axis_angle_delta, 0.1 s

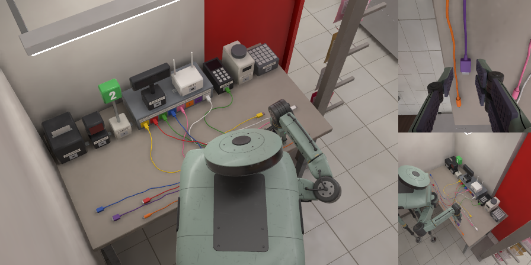R 491 -216 66, 9 -17 -98, 88 47 0, 35. Base. Camera -577 99 1771, 54 2 -84, 3 -100 -1

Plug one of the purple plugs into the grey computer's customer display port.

position: 0.1 0.1 -0.5; rotation: 0.92 0.39 0.00 1.1; gripper: 2.8
base: 0.0 0.0 0.0
